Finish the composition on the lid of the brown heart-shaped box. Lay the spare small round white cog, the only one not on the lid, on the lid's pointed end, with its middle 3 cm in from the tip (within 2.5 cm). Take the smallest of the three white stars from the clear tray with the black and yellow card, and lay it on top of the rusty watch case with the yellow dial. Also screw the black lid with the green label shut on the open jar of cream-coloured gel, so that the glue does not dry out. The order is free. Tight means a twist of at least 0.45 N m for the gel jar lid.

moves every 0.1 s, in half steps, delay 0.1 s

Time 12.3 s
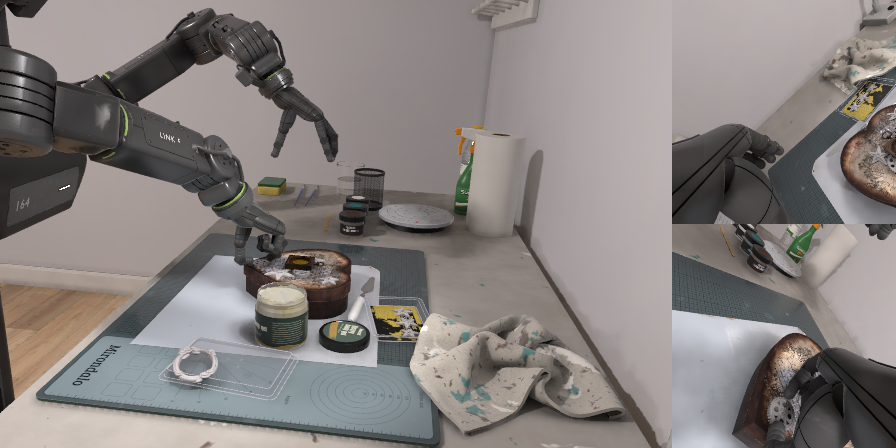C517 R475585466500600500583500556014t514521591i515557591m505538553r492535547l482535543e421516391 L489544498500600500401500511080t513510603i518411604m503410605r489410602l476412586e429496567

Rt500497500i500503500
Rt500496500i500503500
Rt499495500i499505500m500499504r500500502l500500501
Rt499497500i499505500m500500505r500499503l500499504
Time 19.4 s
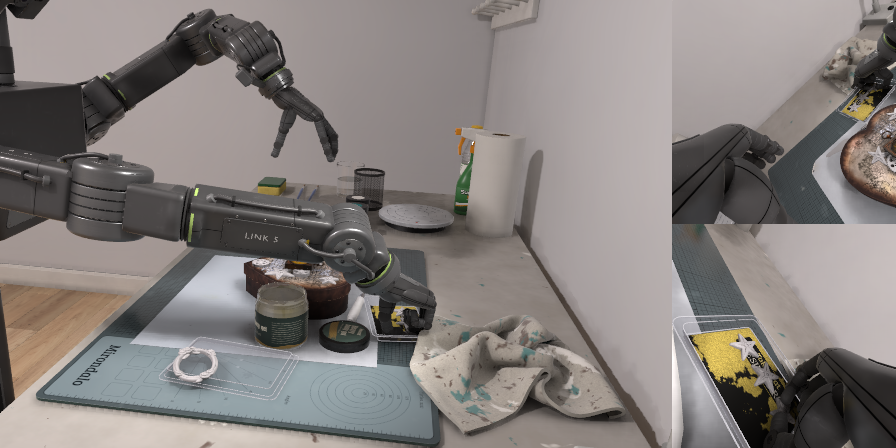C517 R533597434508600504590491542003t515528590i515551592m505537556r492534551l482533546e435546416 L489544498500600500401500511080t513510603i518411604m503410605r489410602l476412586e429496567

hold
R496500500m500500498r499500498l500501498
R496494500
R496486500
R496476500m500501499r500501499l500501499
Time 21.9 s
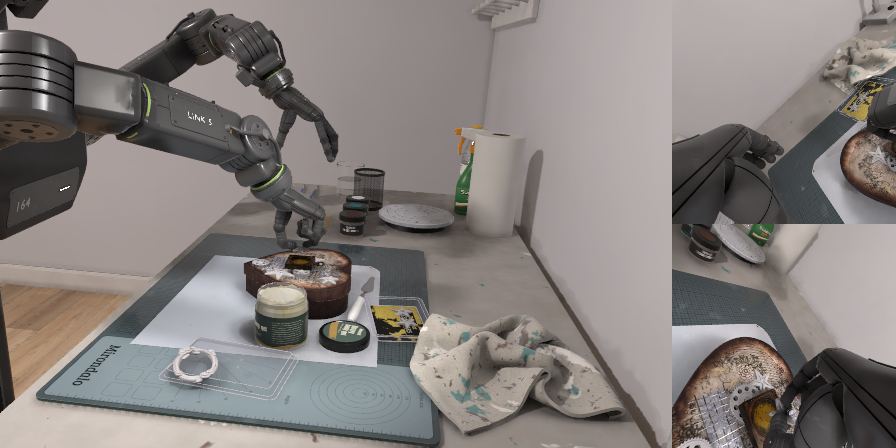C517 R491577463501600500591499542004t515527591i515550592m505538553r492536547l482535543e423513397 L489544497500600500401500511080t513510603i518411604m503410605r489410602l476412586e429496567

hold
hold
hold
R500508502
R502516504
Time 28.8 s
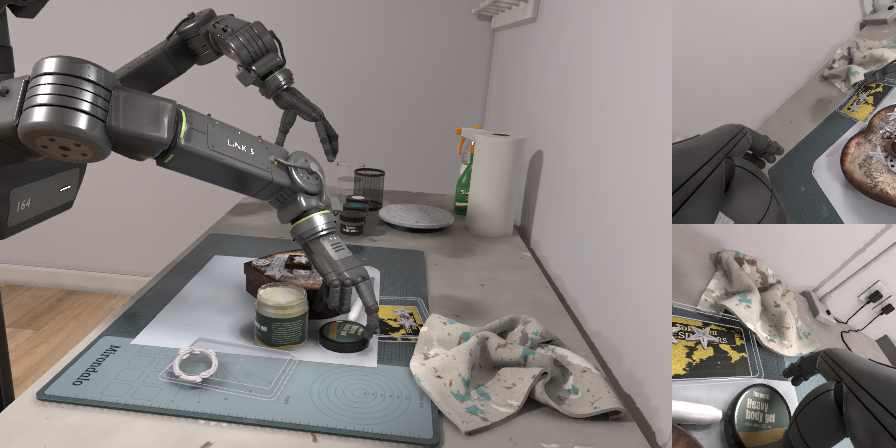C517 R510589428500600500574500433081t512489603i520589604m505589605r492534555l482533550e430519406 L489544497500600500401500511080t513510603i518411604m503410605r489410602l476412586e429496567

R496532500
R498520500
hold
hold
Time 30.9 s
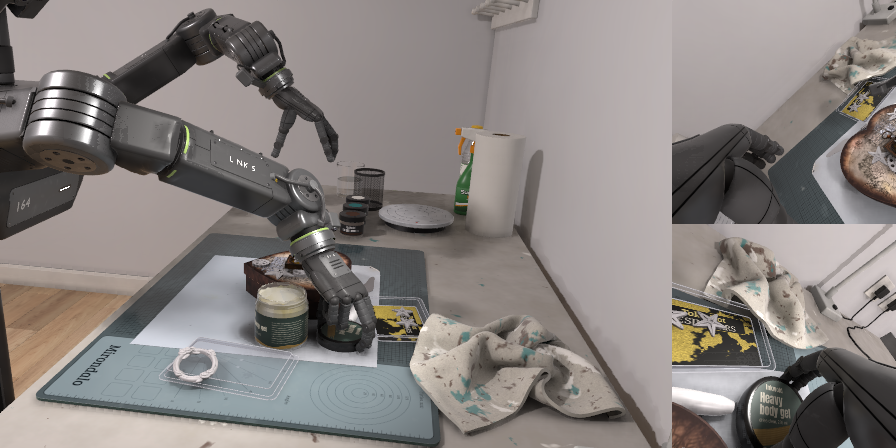C517 R509594428500600500574500433065t512500604i520577605m505577605r492534552l483533547e431522407 L489544498500600500401500511080t513510603i518411604m503410605r489410602l476412586e429496567

Rr500500498l500500498
hold
Rr500500498l500500498
R498492500
R498476500
R498450500r499501498l500501499
R498422500
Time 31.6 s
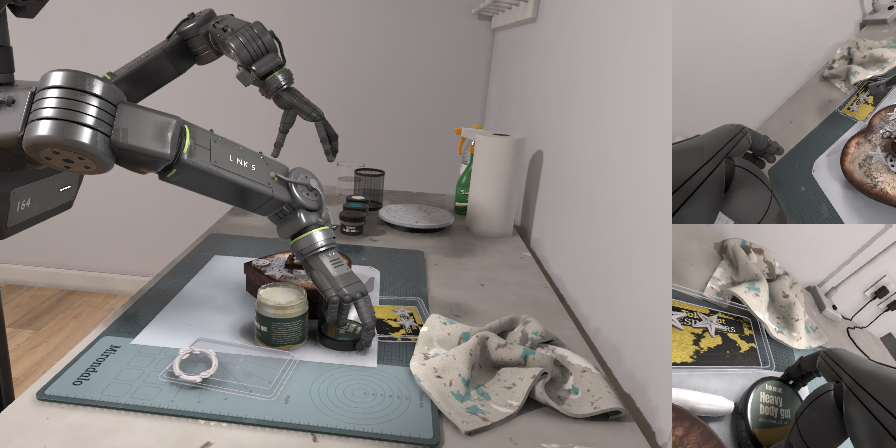C517 R509593428500600500574500433065t512500605i520577605m505577605r492534549l482533544e431522407 L489544497500600500401500511080t513510603i518411604m503410605r489410602l476412586e429496567

R496402500e486452500
R496390500
R490402499500484500500
R478430499500456500500
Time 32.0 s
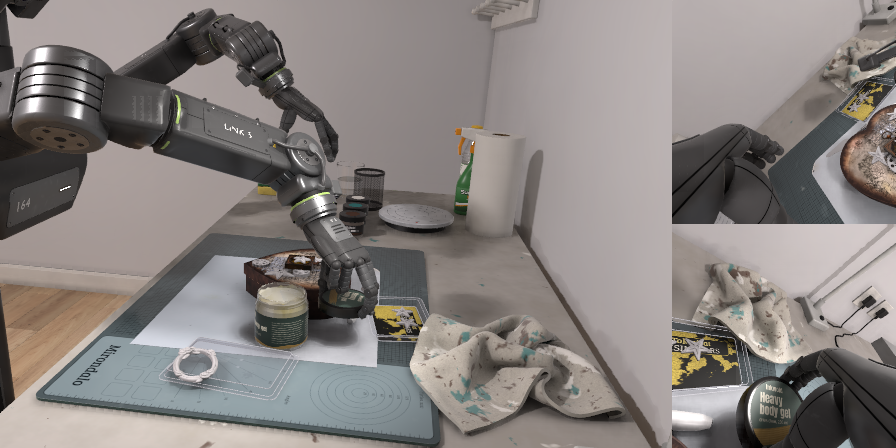C517 R509579428500600500574500433065t512500605i520577605m505577605r491535548l482534543e428515406 L489544497500600500401500511080t513510603i518411604m503410605r489410602l476412586e429496567

R465462496500426500500
R457482497500406500500e446498410
R453494496500396500500e442508408
R451496498500392500500
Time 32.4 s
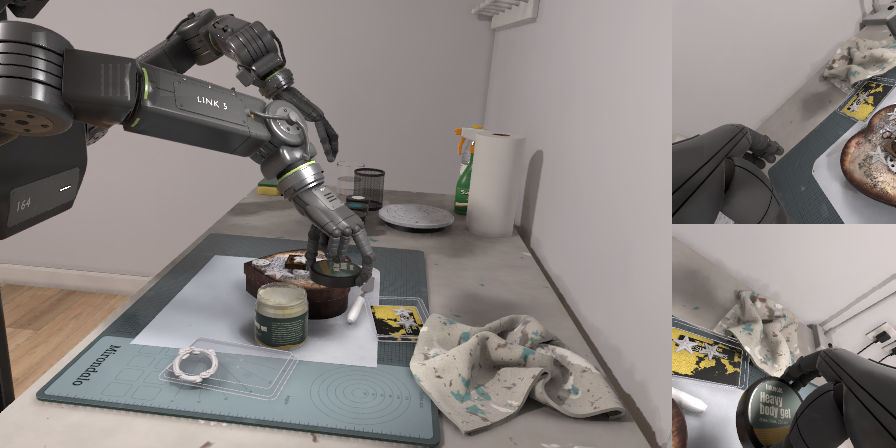C517 R505571428500600500592500461065t512500605i520577605m505577605r491535548l482534543e421511395 L489544498500600500401500511080t513510603i518411604m503410605r489410602l476412586e429496567

R449498498502392500500
R451498498502392500500
R451500496502390500500
R451500496502390500500
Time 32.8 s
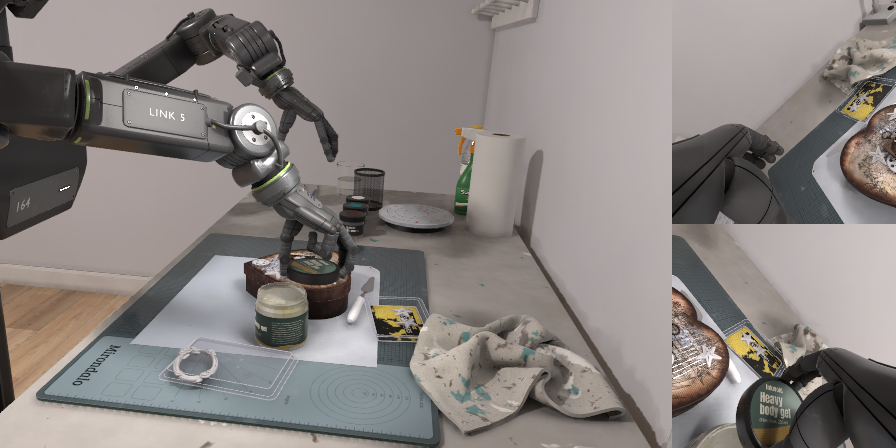C517 R497570428500600499598500520065t512500605i520577605m505577605r491535548l482534543e413515382 L489544497500600500401500511080t513510603i518411604m503410605r489410602l476412586e429496567

R453500498502394500500
R457500497502400500500e500548486
R466508498502420500500e505538495
R476520501502448500500e506528499
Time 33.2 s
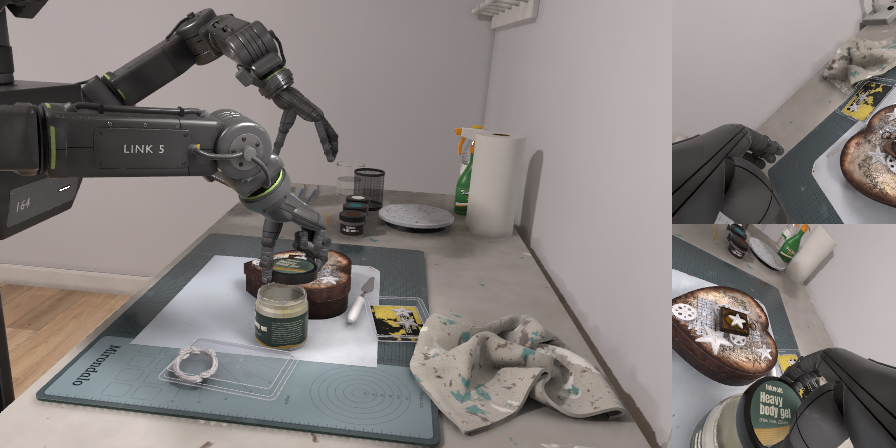C517 R490570427500600499570501572065t512500605i520577605m505577605r491535548l482534543e409524376 L489544497500600500401500511080t513510603i518411604m503410605r489410602l476412586e429496567

R486524502
R494518501
hold
R498502500500500502500
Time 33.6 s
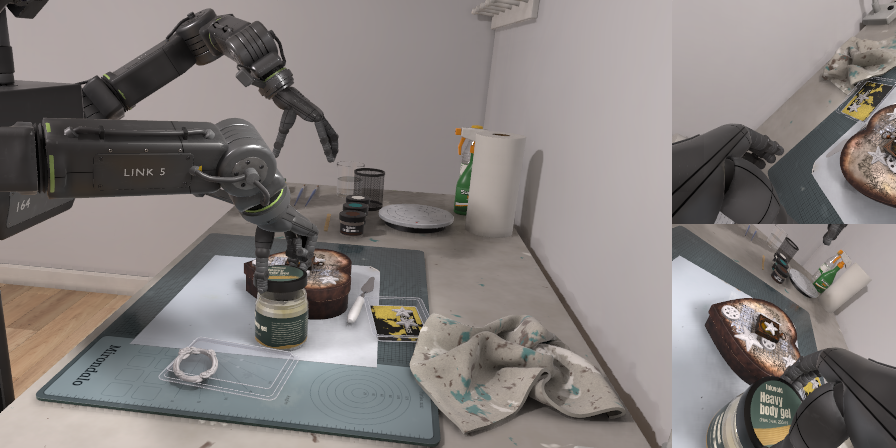C517 R487573427501600500552500586065t512500605i520577605m505577605r491535548l482534543e410527375 L489544497500600500401500511080t513510603i518411604m503410605r489410602l476412586e429496567

hold
hold
R500506504
R500514504500498500500
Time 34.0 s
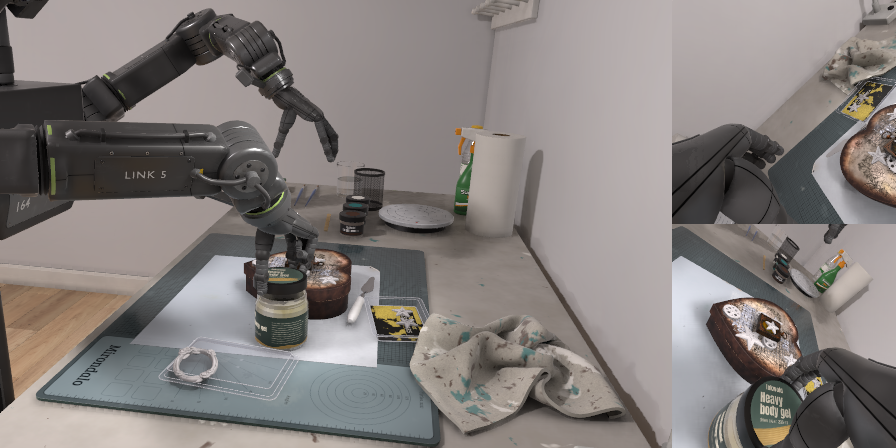C517 R487574427500600500552500586065t512500604i520577605m505577605r491535548l482534543e410527375 L489544497500600500401500511080t513510603i518411604m503410605r489410602l476412586e429496567

R500516504500484500500
R500512502500470498500
R500508502500458498500
R498506502500454500500
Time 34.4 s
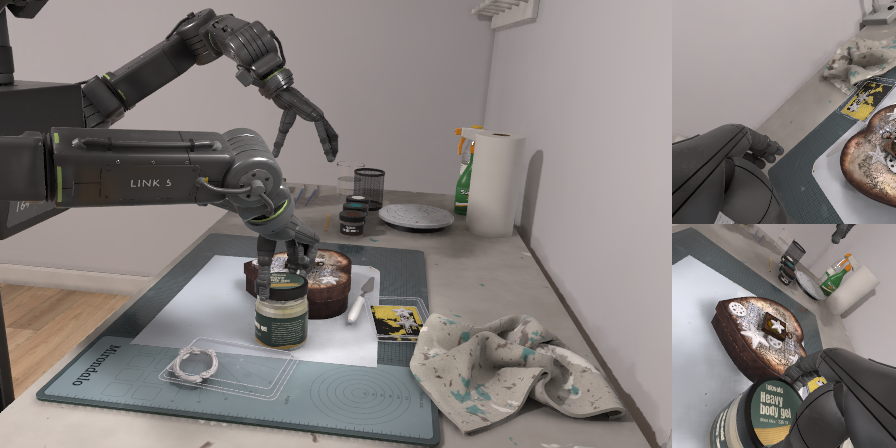C517 R488576428500600500546500589065t512499604i520577605m505578605r491535548l482534543e411529376 L489544497500600500401500511080t513510603i518411604m503410605r489410602l476412586e429496567

R498506502500452500500
R496506500500452500500
R498506502500450500500e530508534
R498504502500450500500
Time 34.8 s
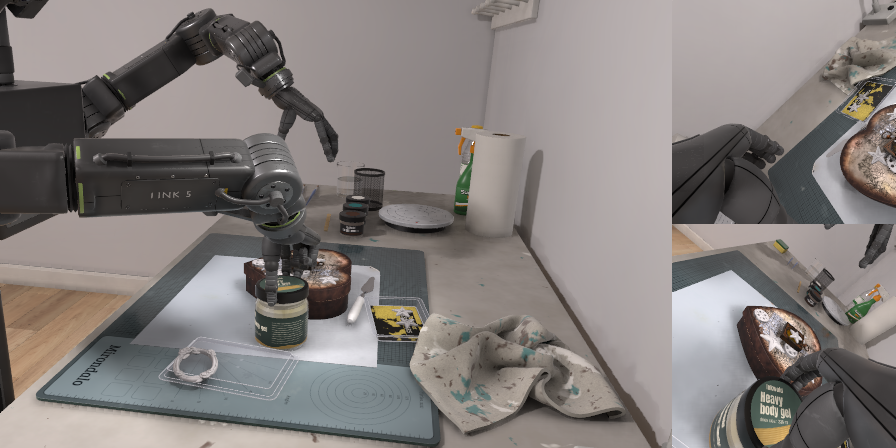C517 R488577428500600500520500598065t512499604i520577605m505578605r491535548l482534543e416533380 L489544497500600500401500511080t513510603i518411604m503410605r489410602l476412586e429496567

R496504502500450500500e535496542
R496504502500454500500e534480544
R498500500500468500500
hold
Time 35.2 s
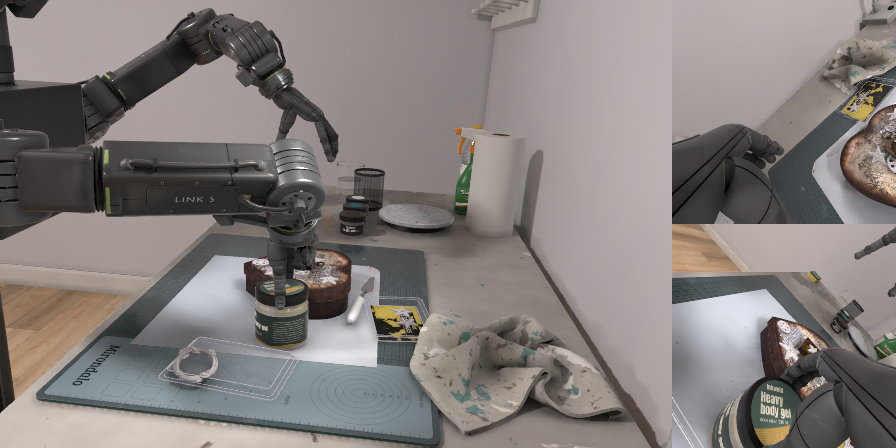C517 R488578428500600501492499600065t512499605i520577605m505578605r491535548l482534543e421532386 L489544497500600500401500511080t513510603i518411604m503410605r489410602l476412586e429496567

R498500498498494500500
hold
hold
R498500500
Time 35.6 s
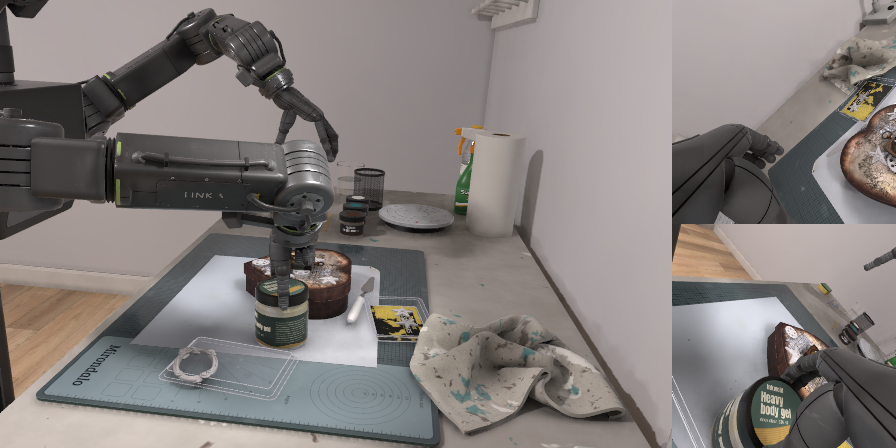C517 R488578428500600501485499599065t513500605i520577605m505578605r491535548l482534543e422530388 L489544497500600500401500511080t513510603i518411604m503410605r489410602l476412586e429496567

R498502500
R498506500498502498500
R498510500498512498500
R498512500500526500500
R498514500498546500500e474492469
R498514500498568500500e458484455
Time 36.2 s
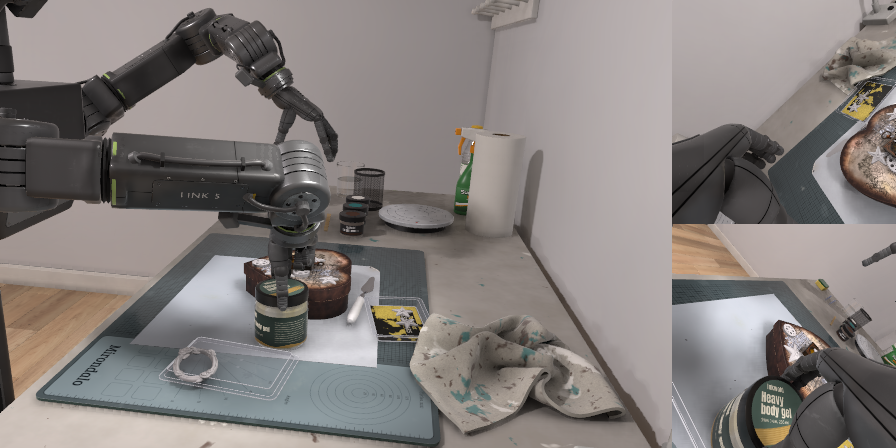C517 R488579428500600501490499600065t512499604i520577605m505578605r491535548l482534543e421530387 L489544497500600500401500511080t513510603i518411604m503410605r489410602l476412586e429496567

R500512500498582500500e450472452
R498512500498592500500
R500512500500594500500
R498512500500594500500
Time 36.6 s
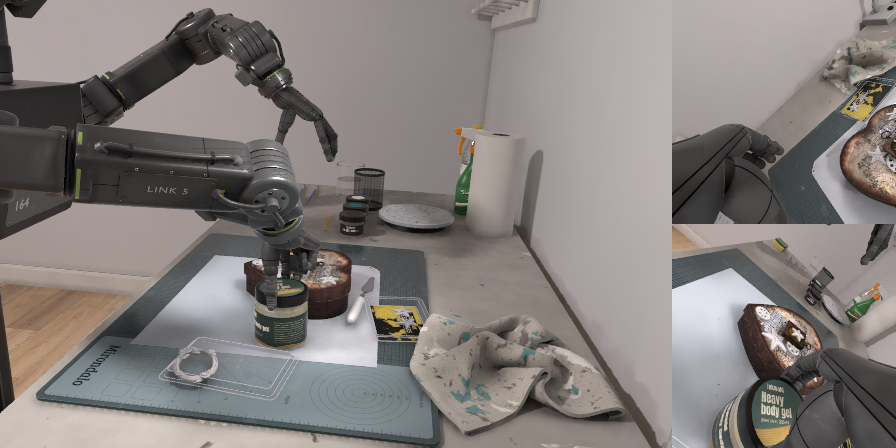C517 R488579428500600500531500595065t512499604i521577605m505578605r491535548l482534543e414526380 L489544498500600500401500511080t513510603i518411604m503410605r489410602l476412586e429496567

R498512500500594500500
R498512500498594502500e480450499
R498512500498594502500e489458505
R498512500500594502500e499482506
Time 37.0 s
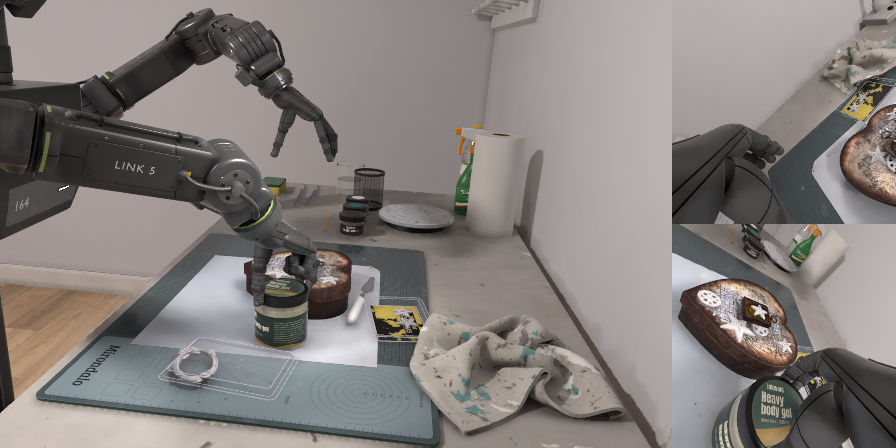C517 R488579428501600500575499566065t512499604i521577605m505578605r491535548l482534543e408518376 L489544498500600500401500511080t513510603i518411604m503410605r489410602l476412586e429496567

R498512500500594500500e509492511
R498512500498596500500t504539495r500501499l500501499
R500512500498596502500
R498512500498596502500
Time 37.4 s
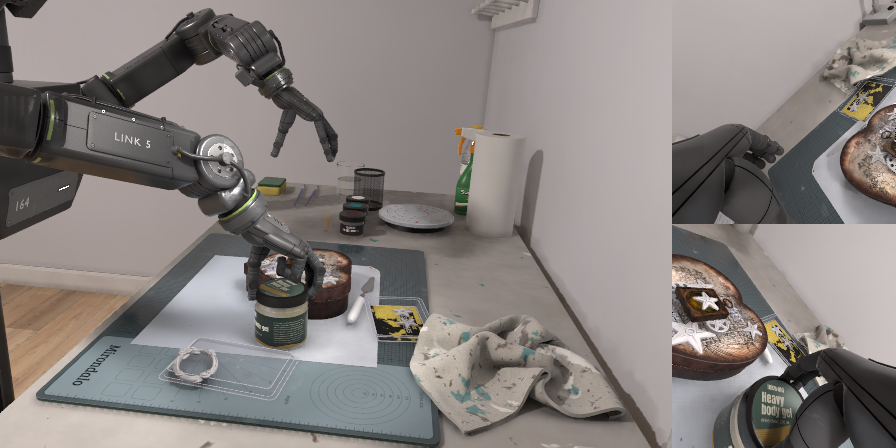C517 R488579428501600500598499520065t511499604i521577605m505578605r491535547l482534543e408515377 L489544497500600500401500511080t513510603i518411604m503410605r489410602l476412586e429496567

R498512500500596502500
R498512500500596502500e548486559
R498512500498596502500e551480570
R498512500498596502500e552476580
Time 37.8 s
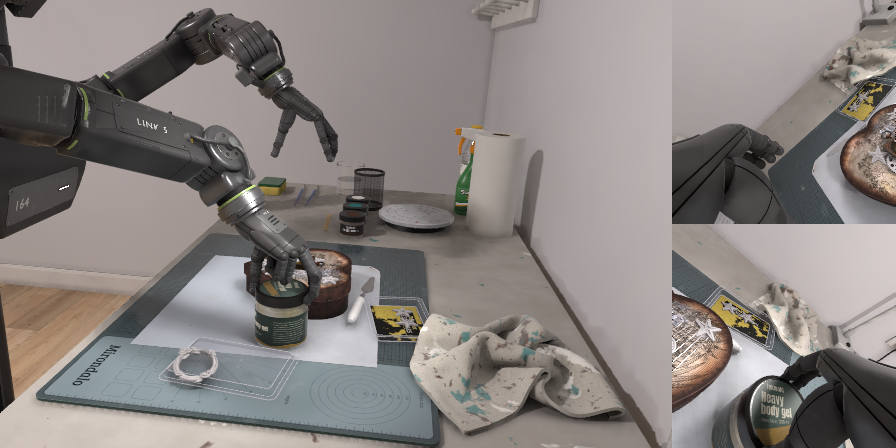C517 R488579428501600501594499467066t512499604i521577605m505577605r491536547l482535542e414513384 L489544498500600500401500511080t513510603i518411604m503410605r489410602l476412586e429496567

R498514500499596504500e550470591
R498514500500596504500e545462603
R498514498500596504500e540460612
R498512498500596502500e537468616
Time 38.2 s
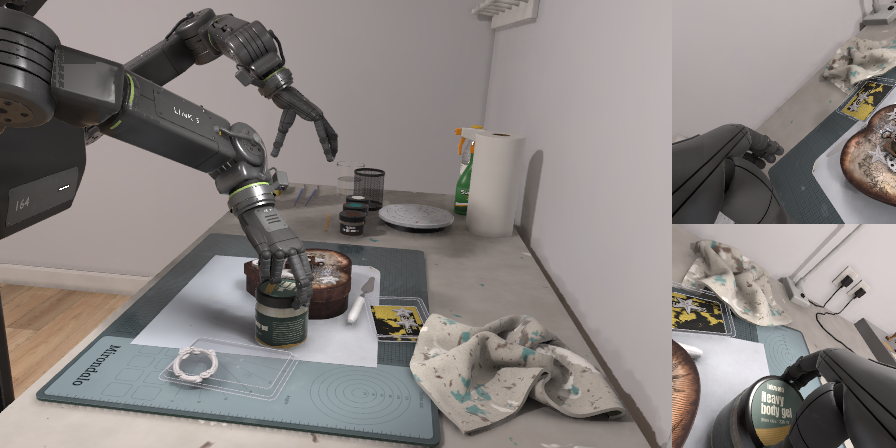C517 R488579428501600500564500423066t512499604i520577605m505577605r491536547l482535542e421507397 L489544498500600500401500511080t513510603i518411604m503410605r489410602l476412586e429496567

R498512498500580502500e528480597
R498512500500550502500
hold
R496512499502508502500
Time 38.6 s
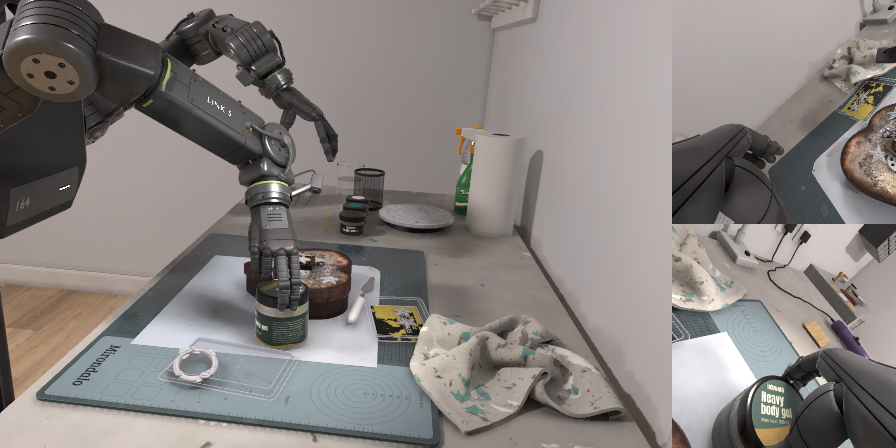C517 R488579428500600499524499403065t513499604i520577605m505577605r491536547l482535542e425502413 L489544498500600500401500511080t513510603i518411604m503410605r489410602l476412586e429496567

hold
hold
R498492500 L497502492492500501500
R498472500 L496506486482502502500
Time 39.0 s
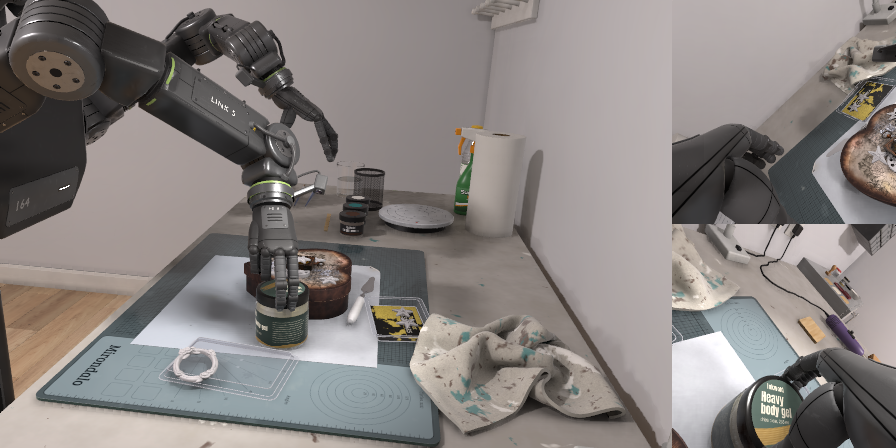C517 R488579428500600499521499402066t513499604i520577605m505577605r491536547l482535542e426502414 L489544498500600500401500511080t513510603i518411604m503410605r489410602l476412586e429496567

R498454500502492502500e482472502 L494512481470502506500
R494442503502482500500e473460497 L491514477465504506500
R491442505500456500500e464456482 L489514477461504507500
R487446510500432500500e457458459 L489516475459504507500
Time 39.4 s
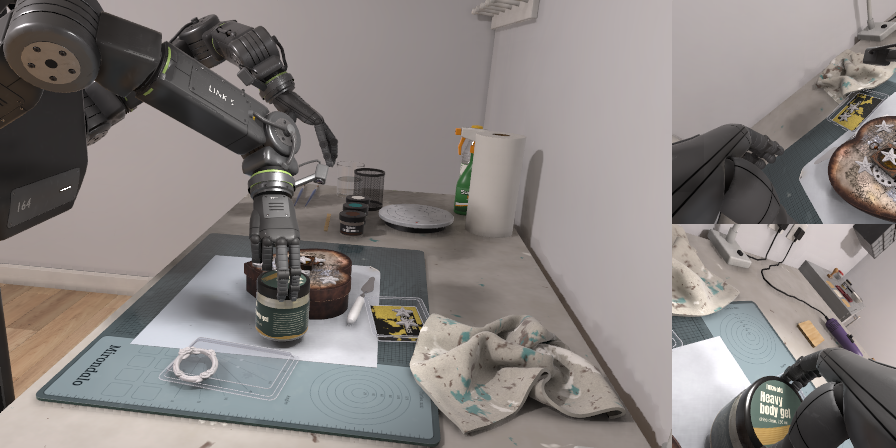C517 R488574428500600500524500403065t514499604i520577605m505577605r491536547l482535542e423498414 L489546494497599487401499512080t513510603i518411604m503410605r489410602l476412586e430499570

R487454510500414500500e450466442 L491518473459502509500
R485456510500406500500e450482422 L493520473459502509500
R485458512502404500500e452508403 L493518473459504507500
R485458512502404500500e456532391 L493518473459504507500
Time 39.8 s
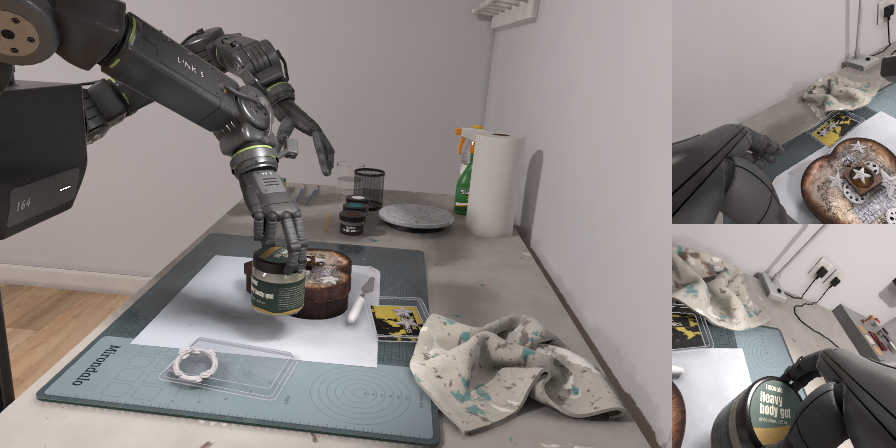C517 R486566429500600499562500422065t514499604i520577605m505577605r491536547l482535542e415492406 L487548489492593465401497514080t513510603i518411604m503410605r489410602l476412586e431505575

R485458512502404500500t501539495r500501500e460556388 L491520473459504507500
R485460510500404500500e463562398 L491520473459504507500
R485462508500404498500e463556416 L491520473459504507500
R487462508502404498500e465546432 L491518473459504507500
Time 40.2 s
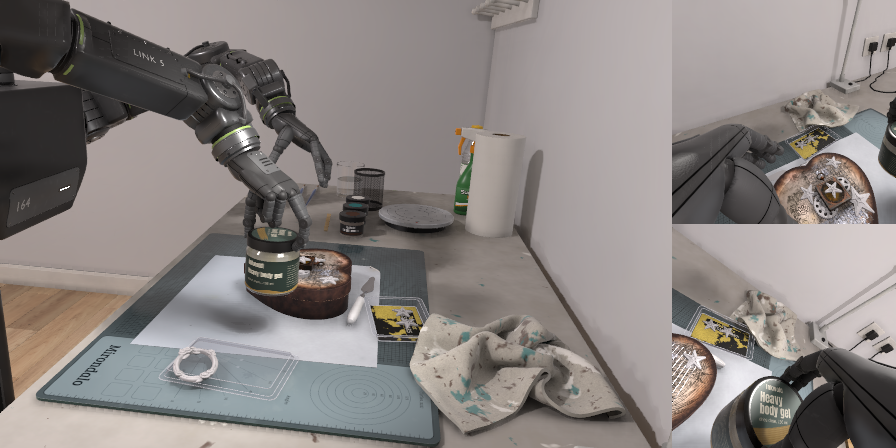C517 R484560432499600500594501466065t513499604i520577605m505577605r491536547l482535542e408498388 L486551484487583445402497517080t513510603i518411604m503410605r489410602l476412586e432512579

R485468510502404500500e469542445 L493520473459502509500
R485476510502404500500e478542456 L493520473459502509500
R483486512502404500500e490546467 L493520473459504507500
R483490512502404500500e501550474 L490520471459504507500
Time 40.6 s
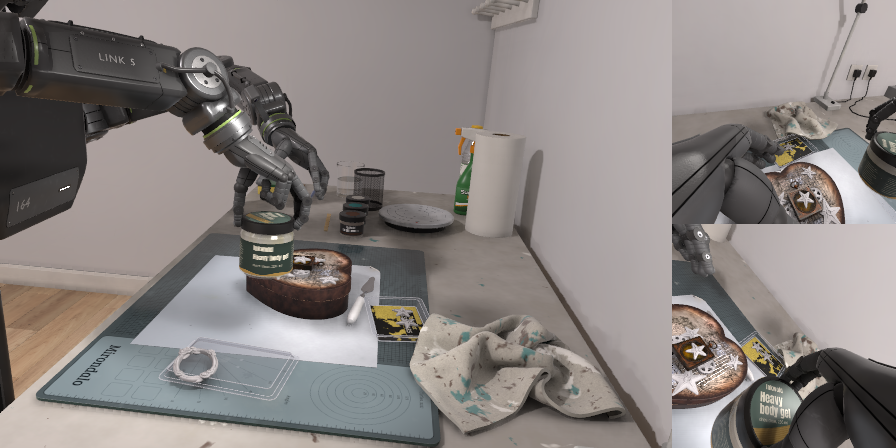C517 R482555433500600499598501520065t513499604i520577605m505577605r491536547l482535542e403505378 L485554479483567428402496520080t513510603i518411604m503410605r489410602l476412586e433519581

R483492512502404500500e512550484 L490522471459504507500
R483494512502404500500t500539495e521548493 L490522471459504507500
R484494514502404502500e531544504 L490522471459502507500
R484494514502404502500e538540513 L490522471459502509500
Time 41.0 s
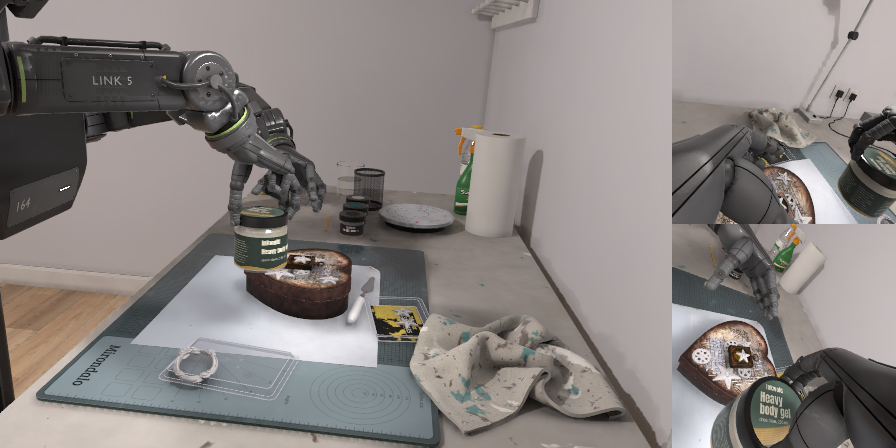C517 R479554435500600499574501568065t513499604i520577605m505577605r491536547l482535542e403513375 L484557474478548415403497523080t513510603i518411604m503410605r489410602l476412586e434527582

R484494514502402502500e543528525 L490522471459504509500
R482494514502402502500e549520534 L490522471457504509500
R482494516502402502500e554516544 L490522471457504507500
R482494516502404502500e551492554 L490522471459502507500
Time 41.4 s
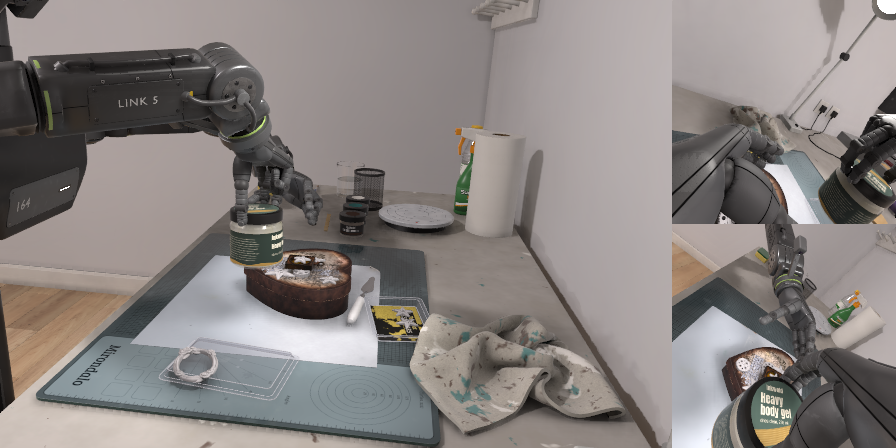C517 R477553437501600499528501596065t512499604i520577605m505577605r491536547l482535542e409518377 L483560468475526407403498526080t513510603i518411604m503410605r489410602l476412586e436540581

R482496516502414502500e541446567 L493520475465502506500
R484496514500428502500e525398586 L493516479470502506500
R489492507500454500500e511400575 L492510487478500505500
L495504495488500501500
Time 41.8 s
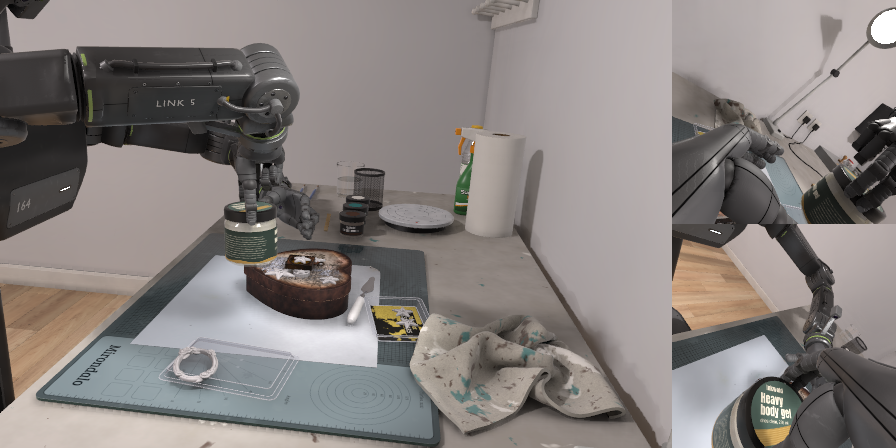C517 R475554439500600500477500597065t512499604i520577605m505577605r491536547l482535542e415511387 L482563464472505404404499528080t513510603i518411604m503410605r489410602l476412586e436554577

L496500497
R500496498
hold
hold
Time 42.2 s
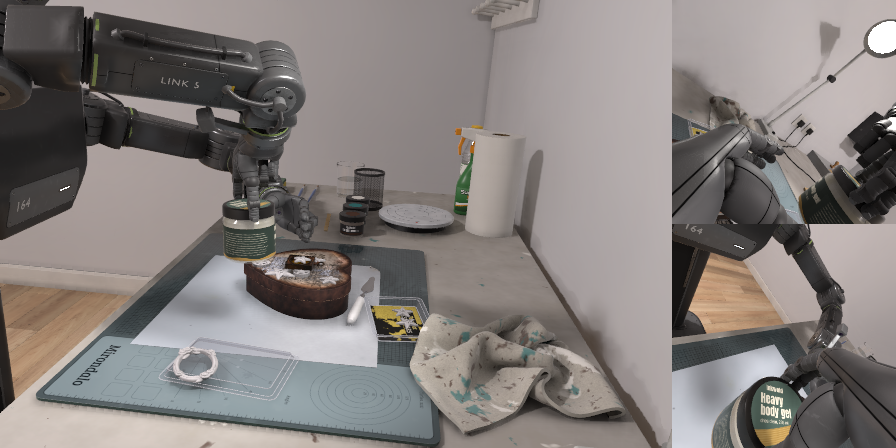C517 R474553439500600500468500595065t512499604i520577605m505577605r491536547l482535542e415503392 L481563463472500404404500528080t513510603i518411604m503410605r489410602l476412586e436557576

Rt503538495
hold
R496498502 L494498501
hold
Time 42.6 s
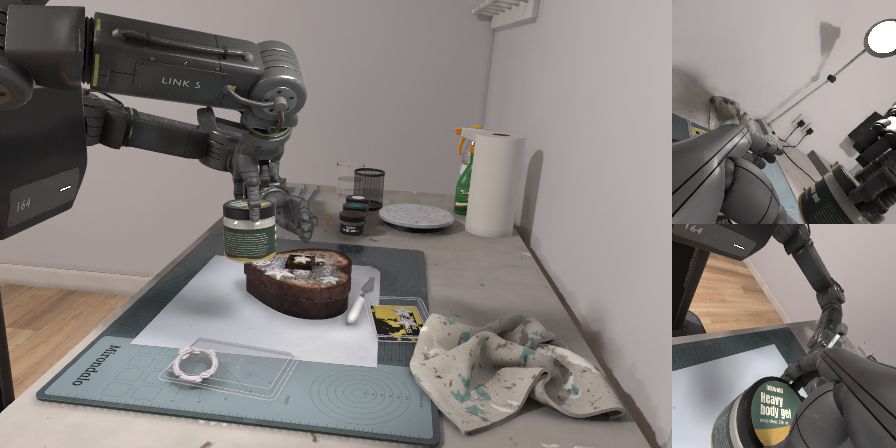C517 R474553439500600500468500595065t512499604i520577605m505577605r491536547l482535542e415503392 L481563463472500404404500528080t513510603i518411604m503410605r489410602l476412586e436557576

hold
R496496500
R496496500
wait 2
L489498479
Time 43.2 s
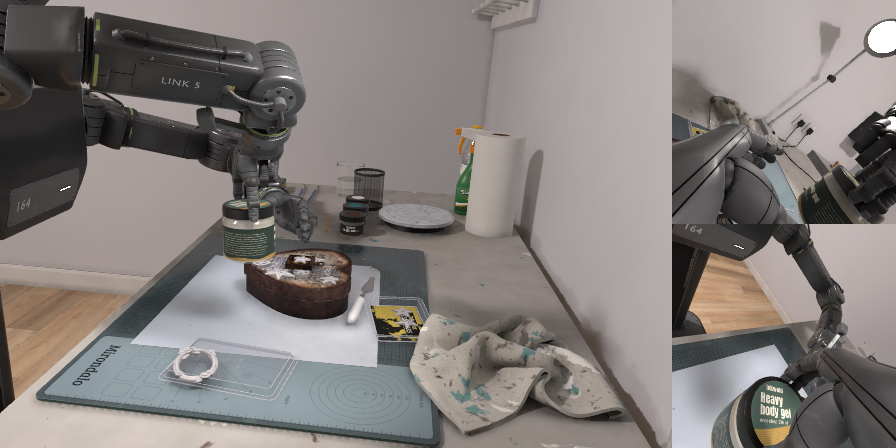C517 R474553440500600500468500595065t512499604i520577605m505577605r491536547l482535542e415503392 L481563463472500404404500528080t513510603i518411604m503410605r489410602l476412586e436557577

L483498458
L478498438
L477498428
L477498426
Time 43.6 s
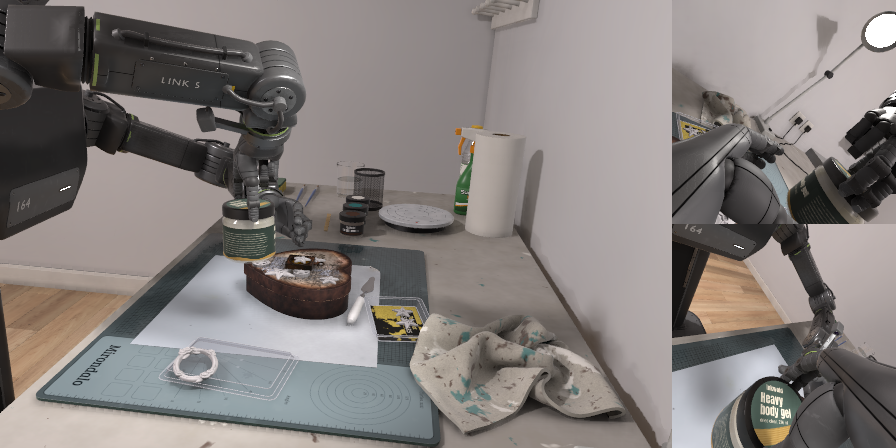C517 R474553440500600500468500595065t512499604i520577605m505577605r491536547l482535542e415503392 L479563456472500404404500528080t513510603i518411604m503410605r489410602l476412586e435566572

L477498426
L477498430
L480498438e494542432
L487498457e496524454
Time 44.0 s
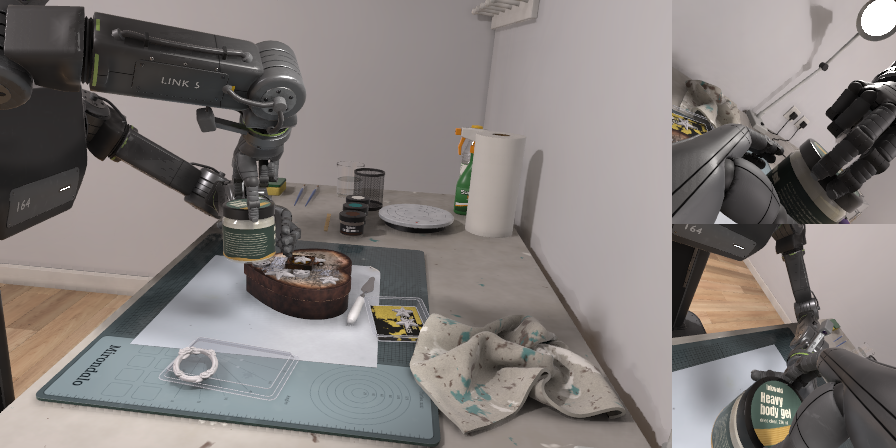C517 R474553440500600500468500595065t512499604i520577605m505577605r491536547l482535542e415503392 L475563444472500404404500528080t513510603i518411604m503410605r489410602l476412586e433580559

Le499510476
hold
hold
R500498500
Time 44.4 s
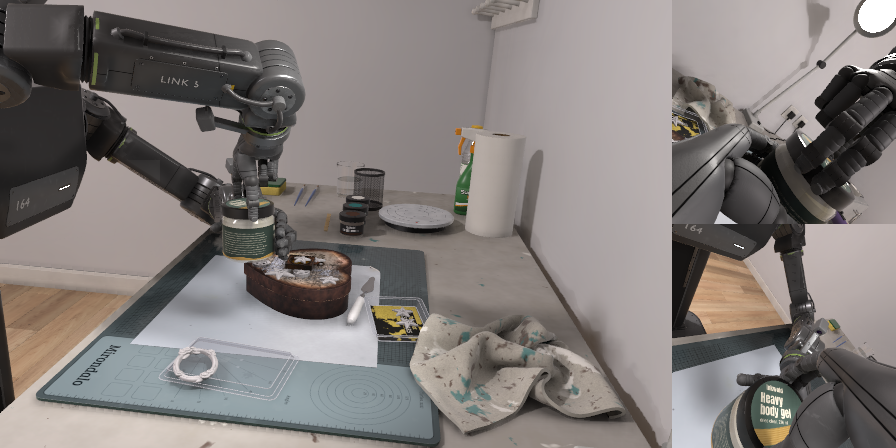C517 R474553440500600500468500595065t512499604i520577605m505577605r491536547l482535542e415503392 L474562440473500404404500527080t513510603i518411604m503410605r489410602l476412586e433583554

L496502499
hold
Lt500496501i500505501m500505500r500505500l500503502
L500500500500500500500
Li500506501m500505500r500505500l500503502
L500500500t500494500i500505500m500505500r500505500l500504502
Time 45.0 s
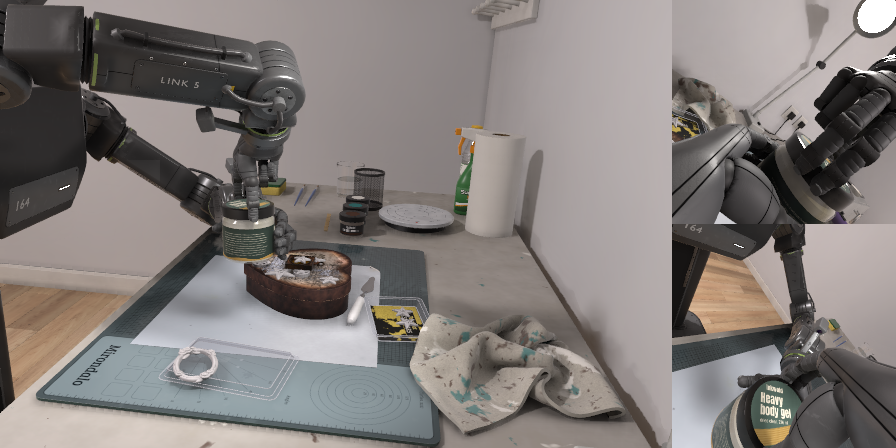C517 R474553440500600500468500595065t512499604i520577605m505577605r491536547l482535542e416503392 L474562440473500404404501527079t513507604i518416605m503415605r490415602l476415587e433583554

R500498500 Lt500494500i500505500m500505500r500505500
L498500498t500495500i500502500m500505500r500505500l500503502
Lt499500500i500499500m500505500r500505500
Lt500491501i500505501m500502500r500505500l501505502e507486505
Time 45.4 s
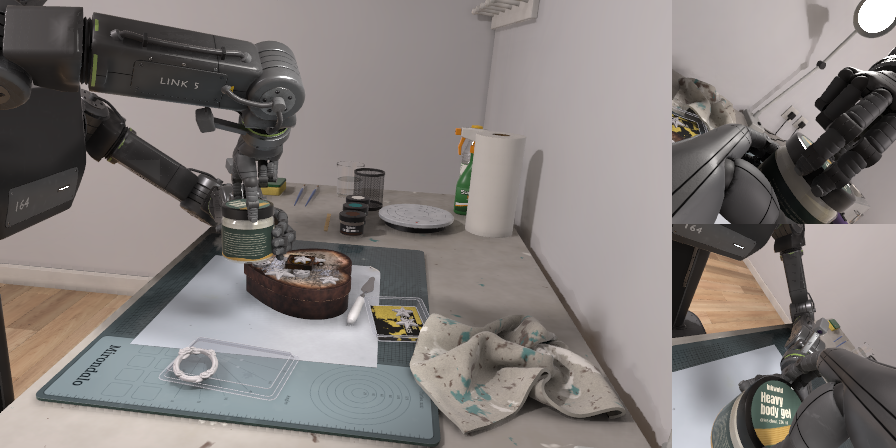C517 R474553440500600500468500595065t512499604i520577605m505577605r491536547l482535542e416504392 L475562440473500404404501527071t513502604i518419605m503419605r490420602l476418589e433583554

R498498500 Lt501476500i500512501m500505500r500503500e518466514
Lt502462497i500519501m500509500r500504500l500502501e525450521
Lt502461495i499520500m500510500r500506500e527446521
R494496503 Lt502461494i499521499m500511499e524448517
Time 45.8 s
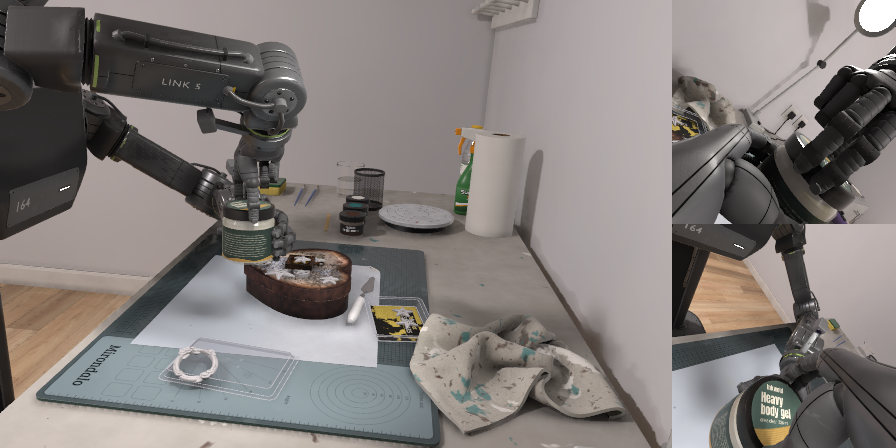C517 R474553439500600500468500595065t513499604i520577605m505577605r491536547l482535542e415503392 L475563440473500404404501527067t513500605i518420606m503420605r489420602l477424591e435579555

Ll500501500e522452513
L498500500e519456510
Le517460508
R498498500 Le517462506
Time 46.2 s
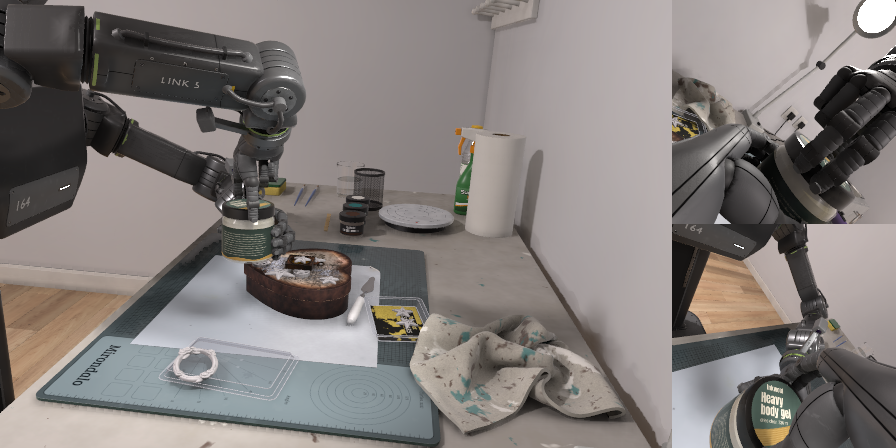C517 R474553439500600500468500595065t513499604i520577605m505577605r491536547l482535542e415503392 L474563440473500404404501527066t513499605i517421605m503420605r489421602l477424591e438572558

L498500502e515466504
hold
hold
hold
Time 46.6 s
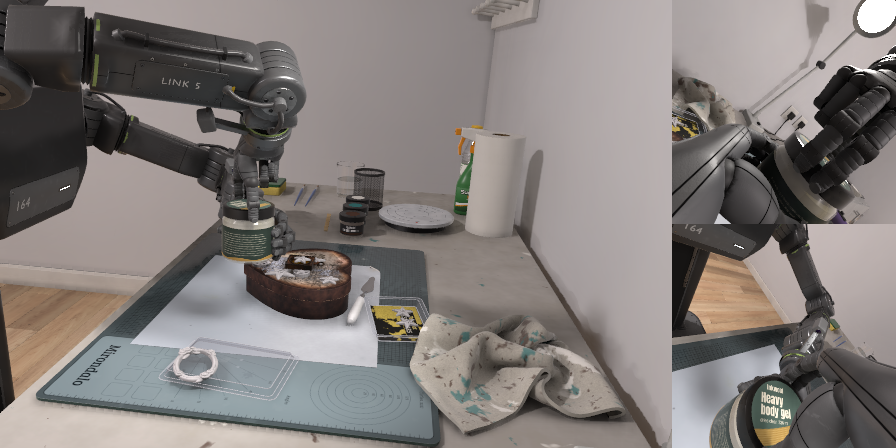C517 R474553439500600500468500595065t513499604i520577605m505577605r491536547l482535542e415503392 L474563440473500404404501527066t513499605i517420605m503420605r489421602l477424591e440567559

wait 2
L498498502
R496486502e502492504 L498488502e502488500
R496472502e502476504 L498472502e502472500
R496452502e502460504 L498454502e502454500
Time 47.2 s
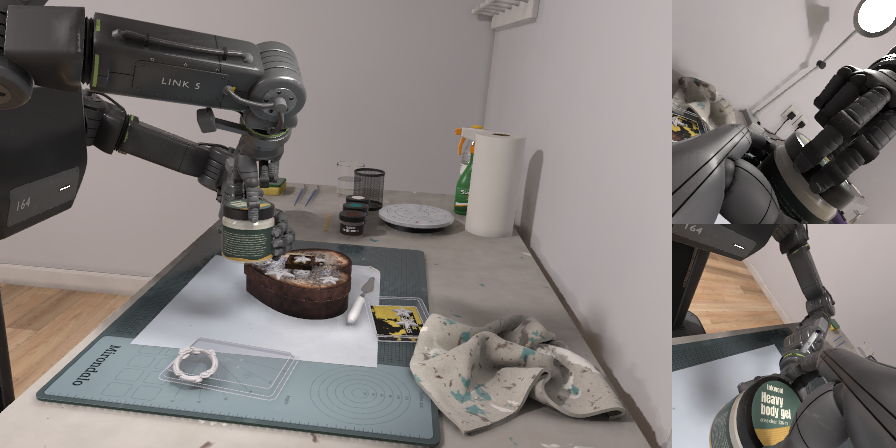C517 R474553439500600500468500595065t513499604i520577605m505577605r491536547l482535542e415503392 L474562440473500404404501527066t513499605i517420605m503420605r489421602l477424591e441566559

R496436500e502448504 L498438502e504440500
R496434500e502446504 L498436502e504438500
R498438500e502448504 L498440500e502442498
R498444500e504450503 L498446502e502446498
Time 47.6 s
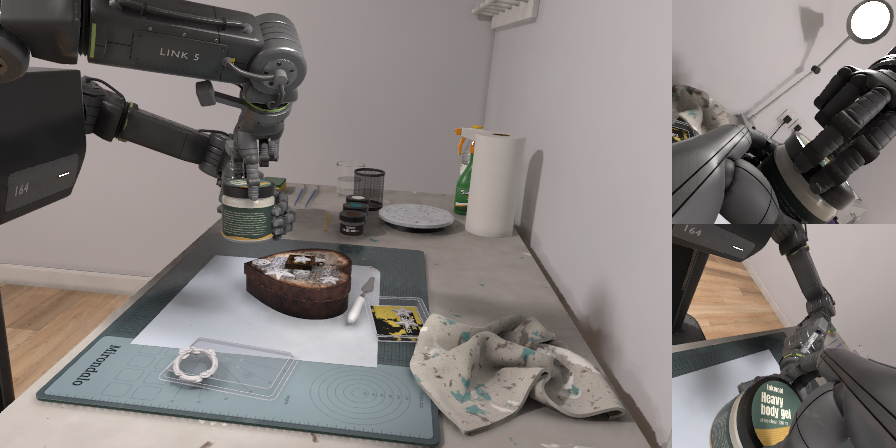C517 R474544439500600500468500595065t513499604i520577605m504577605r491536547l482535542e415495392 L474554440473500404404501527066t513499605i517421605m503420605r489421602l477424591e441557559

R498446500e504450503 L498448502e500448498
R496448500e504450501 L498448502e500448498
R496450502e504448501 L498452502t501462495m501511500r501507501e498450498
R496458502e504452501 L498460502e496460497
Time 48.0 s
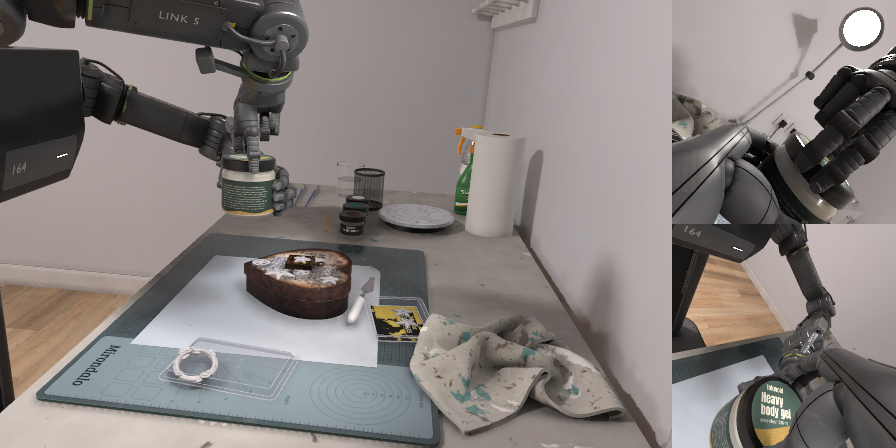C517 R474535439500600500468500595065t513499604i520577605m504577605r491536547l482535542e415487392 L475545440473500404404501527066t513499605i517420605m503420605r489421602l477424591e441549559

Le498474496
hold
Lr501506500
R498496500
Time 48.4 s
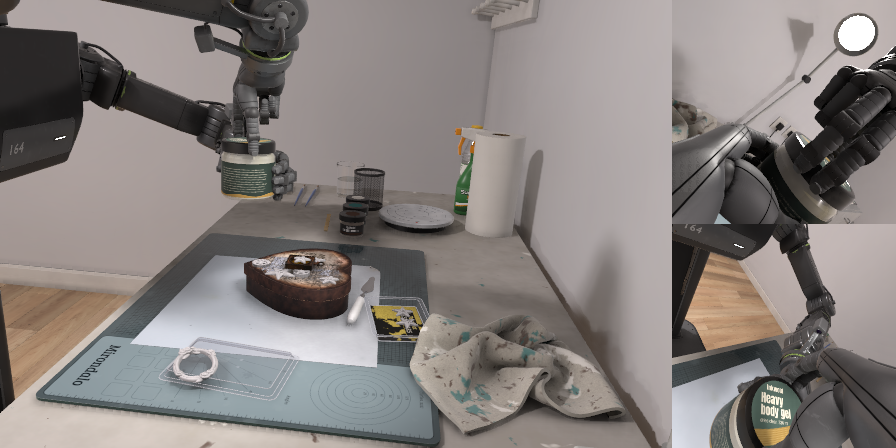C517 R474531440500600500468500595065t513499604i520577605m504577605r491536547l482535542e415481392 L474540440473500404404501527066t513500605i518421605m504420605r490421602l477424591e441544559

hold
hold
R496496500500516500500t500538495m501481497
R498496500500534500500e485508474
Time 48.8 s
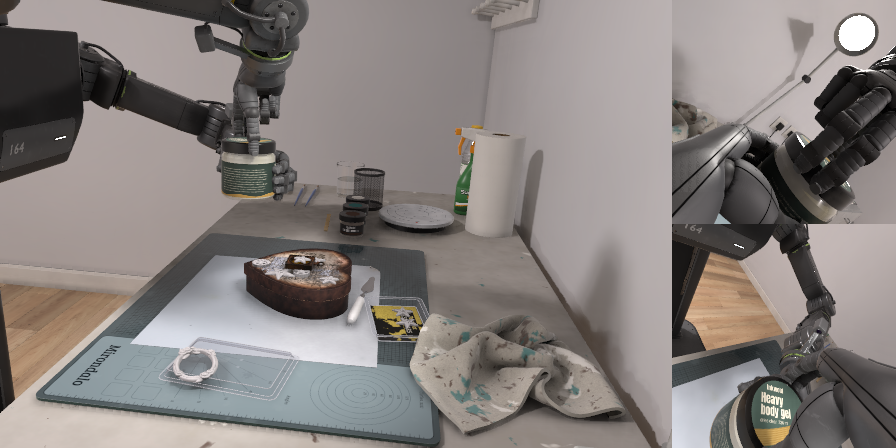C517 R474531440500600500470500595065t512499604i520577605m505577605r491536547l482535542e415481392 L475540440473500404404501527066t513500605i518421605m504420605r490421602l477424591e441543559

R498498500500558500500e470514453
R498496500500576498500e461520442
R498496500500588498500t505538495m500479497e454518441 L496498500
R498496500500594498500e453516445
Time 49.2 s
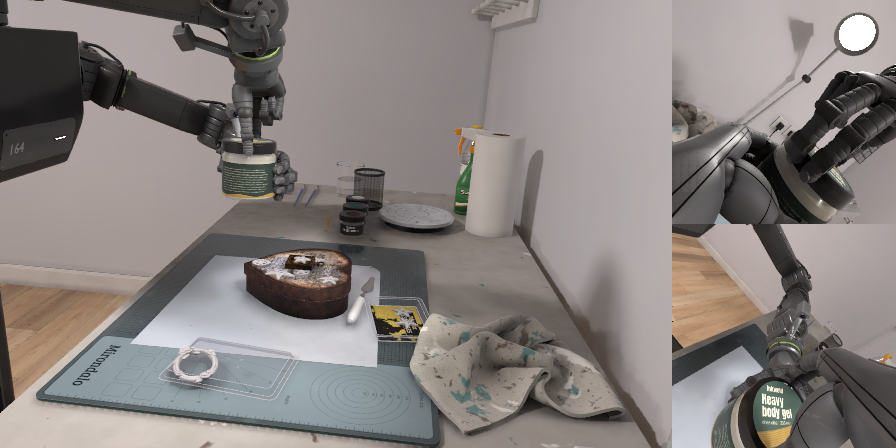C517 R474531439500600500500500600065t509499604i521577605m506578605r491536547l482535542e411482386 L475540440472500404404501528066t513499605i518420605m504420605r490420602l477424591e441543559

R498496500500596498500e454508455
R498496502502596498500
R498496502502596498500t505538495m499479497e462478485
R498496502502594500500e471474494
